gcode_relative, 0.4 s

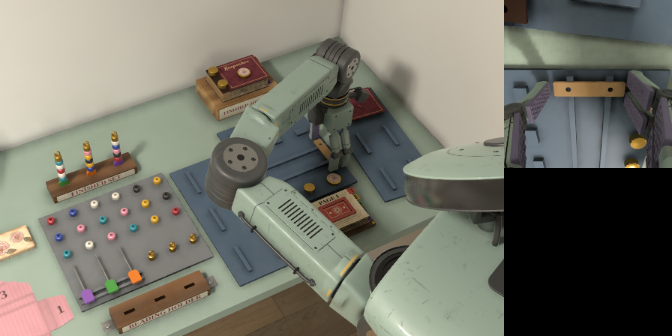R 633 -373 25, 0 0 -100, -93 36 0, 87. Base. Camera -27 692 1328, 42 -52 -74, -76 -64 2

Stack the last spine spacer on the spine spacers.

G91 G1 X0.0 Y0.0 Z0.0 A0.0 B0.0 C0.0 S75.9
